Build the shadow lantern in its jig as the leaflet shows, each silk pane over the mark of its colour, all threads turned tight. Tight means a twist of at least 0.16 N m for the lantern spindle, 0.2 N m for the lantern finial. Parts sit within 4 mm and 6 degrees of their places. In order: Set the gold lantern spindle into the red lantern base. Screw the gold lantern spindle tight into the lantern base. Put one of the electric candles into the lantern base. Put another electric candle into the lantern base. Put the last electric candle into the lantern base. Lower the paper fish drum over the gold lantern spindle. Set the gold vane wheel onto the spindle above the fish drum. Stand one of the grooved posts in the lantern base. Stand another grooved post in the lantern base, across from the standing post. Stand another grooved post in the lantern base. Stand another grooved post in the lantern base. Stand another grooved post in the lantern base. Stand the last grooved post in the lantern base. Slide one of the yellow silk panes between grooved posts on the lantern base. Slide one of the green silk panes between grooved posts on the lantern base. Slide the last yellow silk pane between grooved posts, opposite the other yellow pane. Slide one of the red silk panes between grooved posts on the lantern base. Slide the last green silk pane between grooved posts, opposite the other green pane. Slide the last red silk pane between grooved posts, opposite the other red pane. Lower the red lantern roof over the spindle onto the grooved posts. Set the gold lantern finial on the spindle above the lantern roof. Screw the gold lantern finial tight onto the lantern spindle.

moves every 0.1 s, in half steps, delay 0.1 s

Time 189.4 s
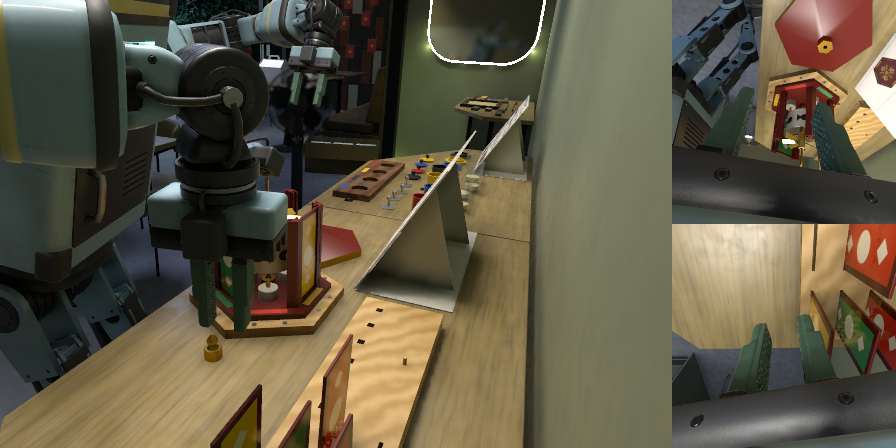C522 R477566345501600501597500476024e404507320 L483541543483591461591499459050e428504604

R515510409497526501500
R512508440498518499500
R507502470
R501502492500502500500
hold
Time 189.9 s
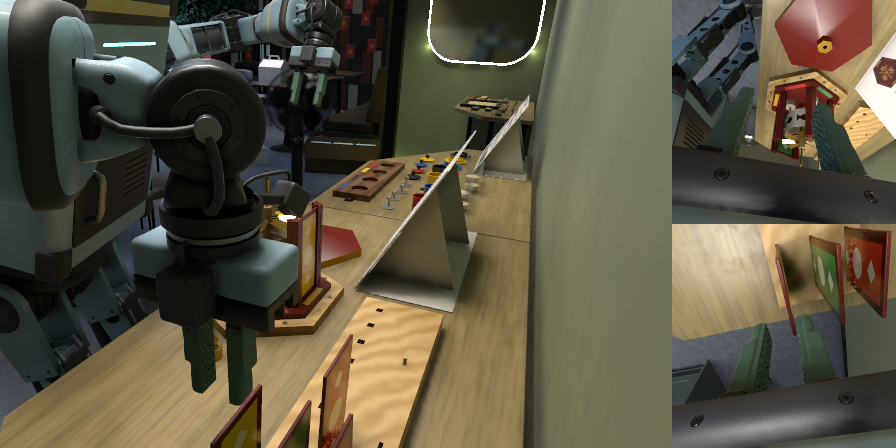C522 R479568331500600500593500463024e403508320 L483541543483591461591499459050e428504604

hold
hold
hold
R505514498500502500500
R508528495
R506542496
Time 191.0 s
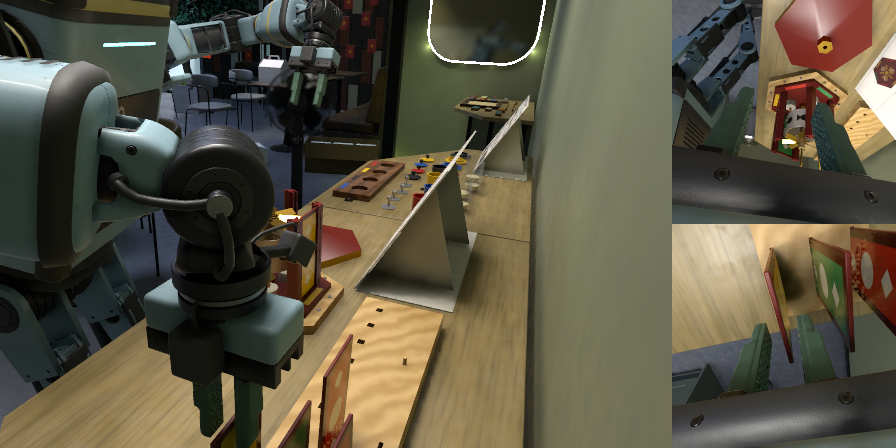C522 R481580330500600500593500462024e406510321 L483541543483591461591499459050e428504604

hold
R500500500500500500476
hold
hold
hold
hold
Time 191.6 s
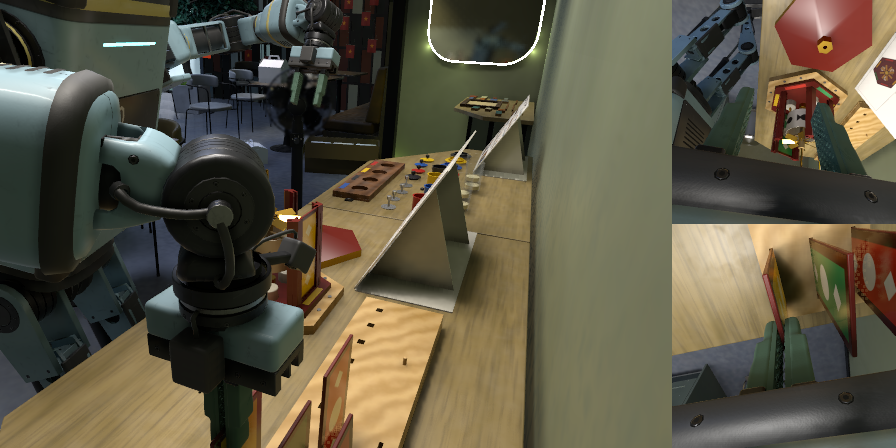C522 R481580330500600500593500462003e406510321 L483541543483591461591499459050e428504604

hold
hold
hold
R503478499
R502456501
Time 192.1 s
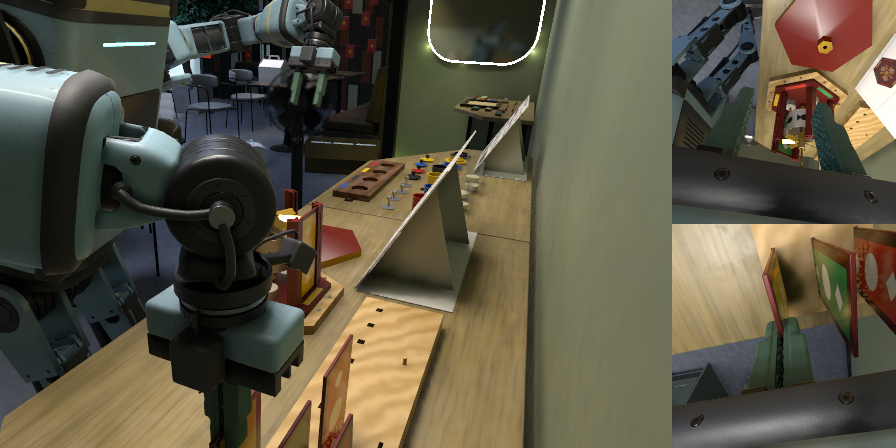C522 R480579330499600501593501463003e406510321 L483541543483591461591500459050e428504604

R501448503
R500452506
R493454530
R488454555
R481448580e497478501
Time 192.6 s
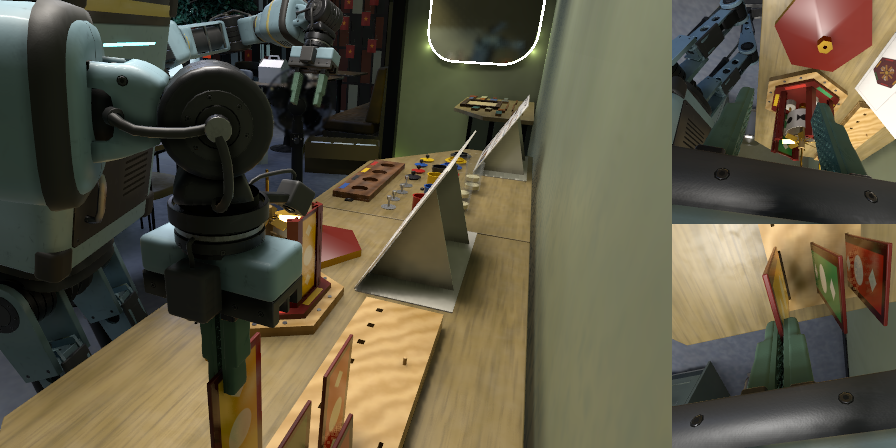C522 R479566337500600500593500462003e404508320 L483541542483591461591500459050e428504604

R477440600499502502500e507478503
R477436609e517474506
R476442611
R479438614503500499500
R478448616
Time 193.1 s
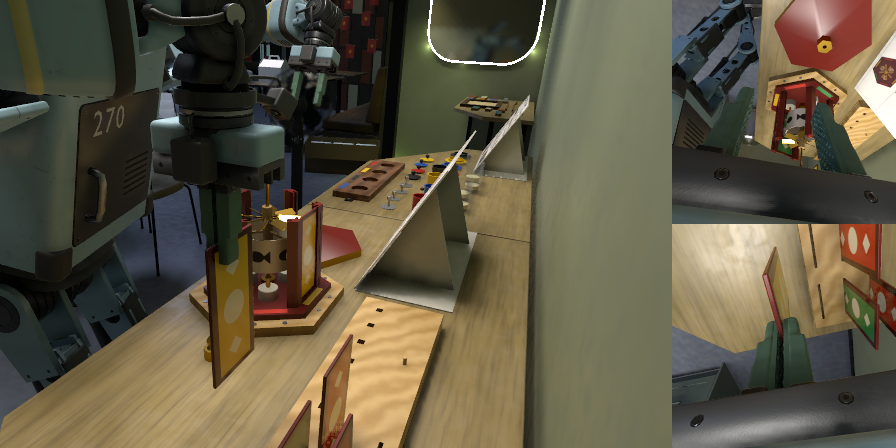C522 R473550365501600499592499462003e409501322 L483541543483591461591500459050e428504604

R480450616504500500500e547462522
R481452621e555454529
R481456621504500500500e561452538
R480458623504498500500e562448545
R480462623505498498500e565450554
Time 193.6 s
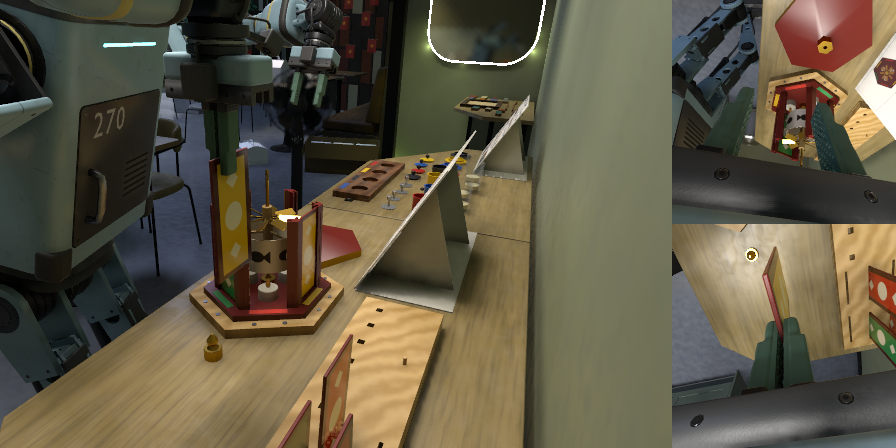C522 R467537397502600502593499462003e424488332 L483541543483591461591499459050e428504604

R482468623504500500500e567450561
R481476625e569446577
R480486627e572452589
R478494626498500499500e569454601
R475500623497500501500e562456613
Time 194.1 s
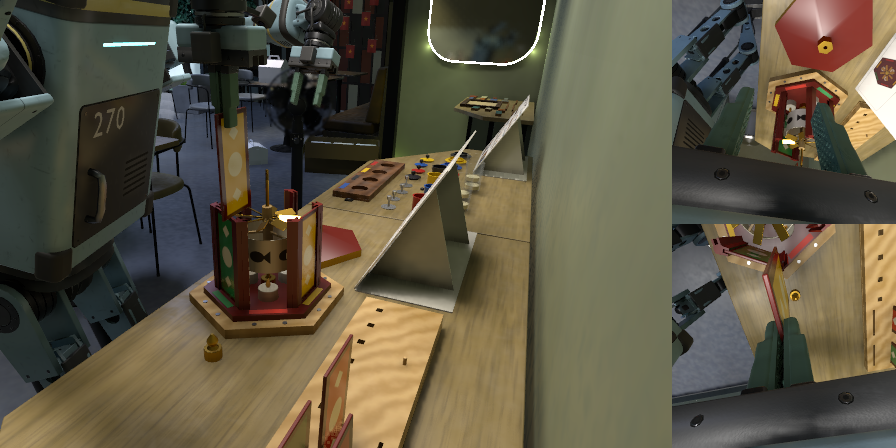C522 R461531430502600503593499462003e442475354 L483541543483591461591499459050e428504604

R474504621497498503500e555464615
R474502614497498501500e545472615
R482506589e528480590
R487506557500500500500e517492558
R495506526e511502528
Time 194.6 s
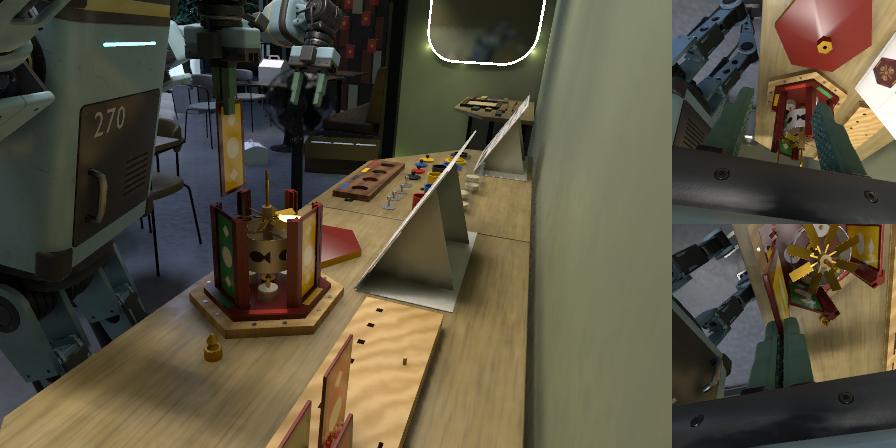C522 R455532455501600500593499463003e452468377 L483541543483591461591499459050e428504604

R499502508e504502506
hold
hold
hold
R498500495
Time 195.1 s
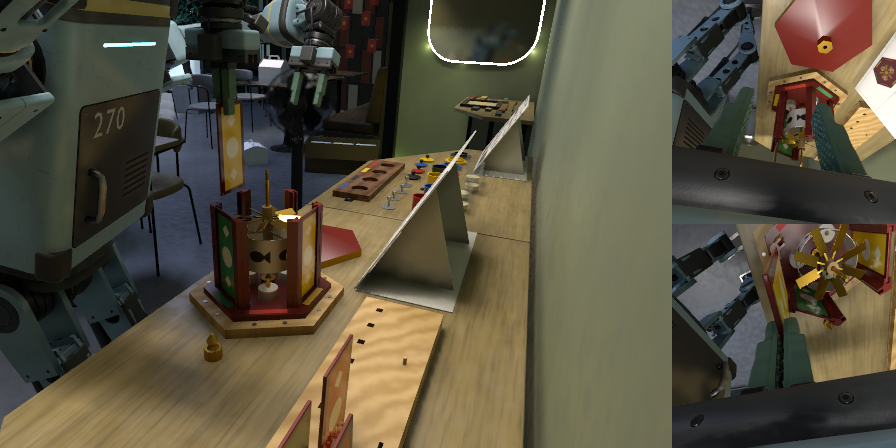C522 R455533457501600500593500463003e453468381 L483541543483591461591499459050e428504604

R495500492
R493502489500502500500
R495502492
R496504494
R499506497
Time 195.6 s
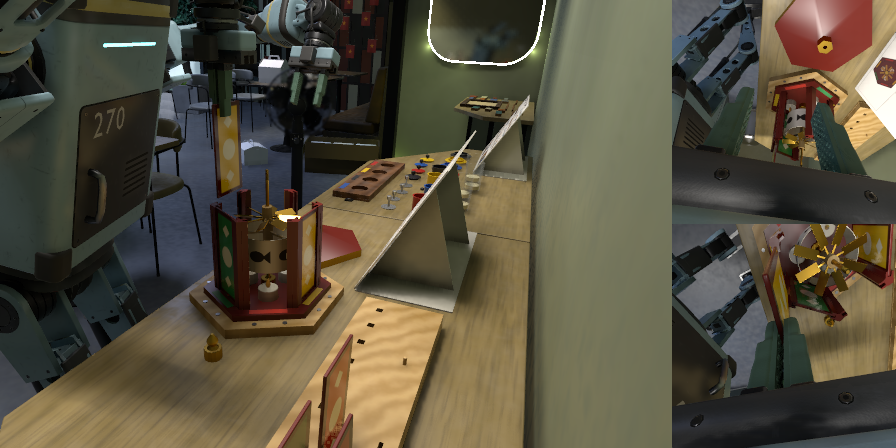C522 R453533455501600500593499462003e452468379 L483541543483591461591499459050e428504604

R500510500
R500510500
R498512499
R498512499
R500510500
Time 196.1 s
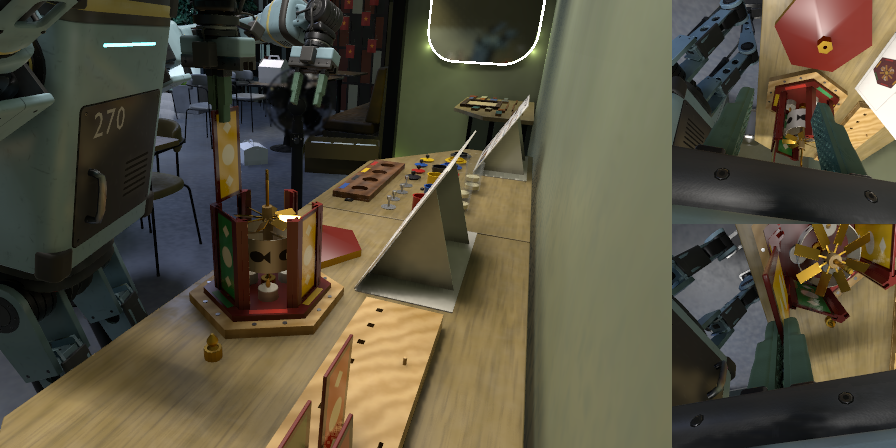C522 R453536455501600500593499462003e453470379 L483541543483591461591499459050e428504604

hold
hold
hold
R500526500
R501552498e511514506
R501576498
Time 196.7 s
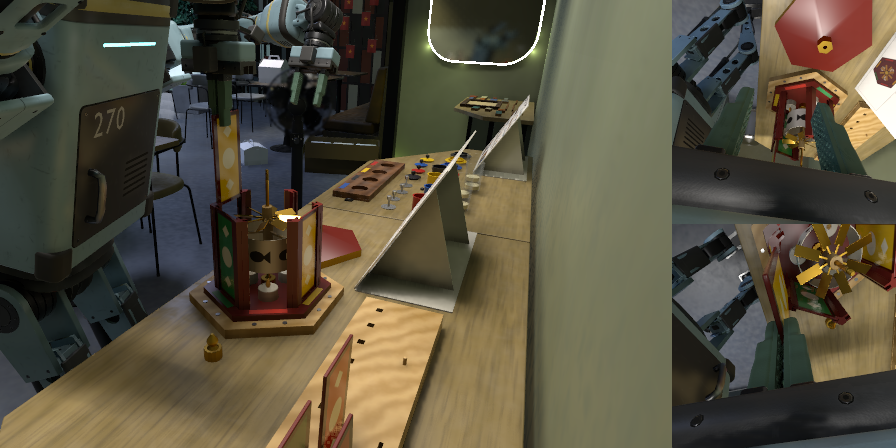C522 R453541455500600500593500462003e455472380 L483541543483591461591499459050e428504604

R499586497
R498592499
R498590499
R498588499e523540519
R499580497e519536518
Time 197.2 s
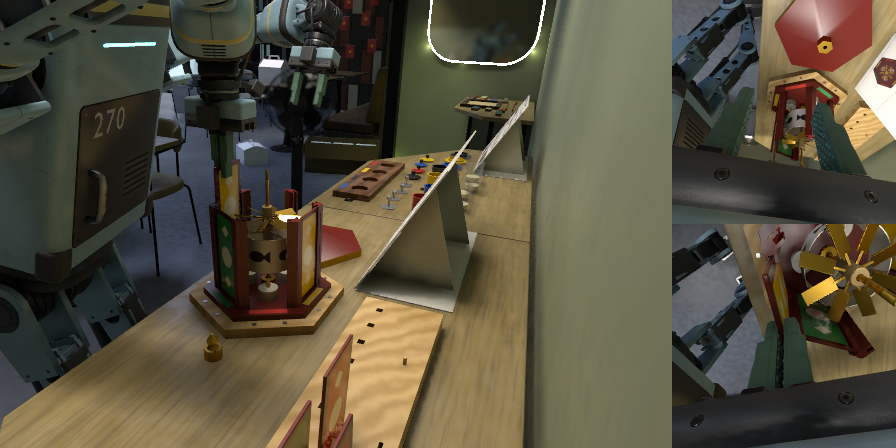C522 R453562455500600500592500462003e460481383 L483541543483591461591499459050e428504604

R501556498e512528513
R501532498
R500514500
hold
hold
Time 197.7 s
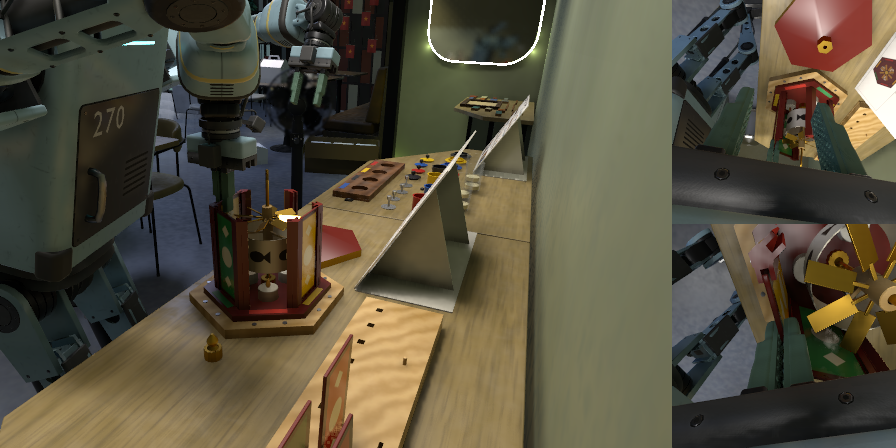C522 R453575454501600500592500462003e463487386 L483541543483591461591500459050e428504604

hold
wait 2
R498504499
R498510499
R500510500
R501500498
